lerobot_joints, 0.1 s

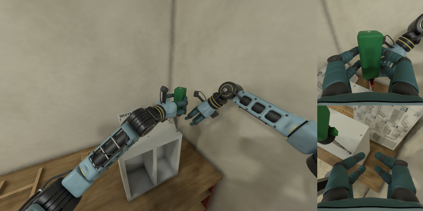R joints 95 40 -82 67 -72 69 -121, 650 -171 352, 35 51 -79, 83 -56 0, 20, tips 18 -18 131, 19 18 131, -19 18 131, -19 -19 131. L joints 58 11 -47 97 21 -42 118, 615 -98 468, 76 -65 -2, -65 -76 -2, 35, tips 19 24 129, 19 -27 131, -19 -26 131, -19 25 131. Torso joints 791. Base. Head -1 27. Camera 142 -2 682, 89 -1 -45, -1 -100 0
{"right_j1.pos": 94.9, "right_j2.pos": 40.4, "right_j3.pos": -81.9, "right_j4.pos": 67.1, "right_j5.pos": -72.2, "right_j6.pos": 68.6, "right_j7.pos": -120.7, "right_grip.pos": 18, "right_thumb_x.pos": 18.4, "right_thumb_y.pos": -18.3, "right_thumb_z.pos": 130.8, "right_index_x.pos": 18.6, "right_index_y.pos": 17.7, "right_index_z.pos": 131.0, "right_middle_x.pos": -18.6, "right_middle_y.pos": 18.0, "right_middle_z.pos": 131.0, "right_ring_x.pos": -18.6, "right_ring_y.pos": -18.5, "right_ring_z.pos": 131.2, "left_j1.pos": 58.2, "left_j2.pos": 11.0, "left_j3.pos": -47.1, "left_j4.pos": 97.5, "left_j5.pos": 21.2, "left_j6.pos": -41.7, "left_j7.pos": 117.8, "left_grip.pos": 31, "left_thumb_x.pos": 19.4, "left_thumb_y.pos": 24.0, "left_thumb_z.pos": 129.5, "left_index_x.pos": 18.6, "left_index_y.pos": -27.0, "left_index_z.pos": 130.9, "left_middle_x.pos": -18.6, "left_middle_y.pos": -25.8, "left_middle_z.pos": 130.7, "left_ring_x.pos": -18.6, "left_ring_y.pos": 25.1, "left_ring_z.pos": 130.6, "t1.pos": 791.4, "forward.pos": 0.0, "left.pos": 0.0, "turn_left.pos": 0.0, "pan.pos": -0.7, "tilt.pos": 26.6}

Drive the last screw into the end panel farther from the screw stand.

{"right_j1.pos": 94.9, "right_j2.pos": 39.9, "right_j3.pos": -81.8, "right_j4.pos": 66.1, "right_j5.pos": -72.1, "right_j6.pos": 68.8, "right_j7.pos": -121.2, "right_grip.pos": 17, "right_thumb_x.pos": 18.3, "right_thumb_y.pos": -18.0, "right_thumb_z.pos": 131.5, "right_index_x.pos": 18.6, "right_index_y.pos": 17.6, "right_index_z.pos": 131.1, "right_middle_x.pos": -18.6, "right_middle_y.pos": 17.7, "right_middle_z.pos": 130.9, "right_ring_x.pos": -18.6, "right_ring_y.pos": -18.2, "right_ring_z.pos": 131.1, "left_j1.pos": 57.8, "left_j2.pos": 11.3, "left_j3.pos": -47.9, "left_j4.pos": 96.4, "left_j5.pos": 22.2, "left_j6.pos": -40.5, "left_j7.pos": 117.0, "left_grip.pos": 18, "left_thumb_x.pos": 19.0, "left_thumb_y.pos": -16.4, "left_thumb_z.pos": 105.0, "left_index_x.pos": 17.6, "left_index_y.pos": 30.0, "left_index_z.pos": 83.9, "left_middle_x.pos": -19.6, "left_middle_y.pos": 30.1, "left_middle_z.pos": 82.8, "left_ring_x.pos": -19.6, "left_ring_y.pos": -30.0, "left_ring_z.pos": 84.6, "t1.pos": 790.7, "forward.pos": -0.1, "left.pos": -0.1, "turn_left.pos": 0.0, "pan.pos": -0.7, "tilt.pos": 26.6}
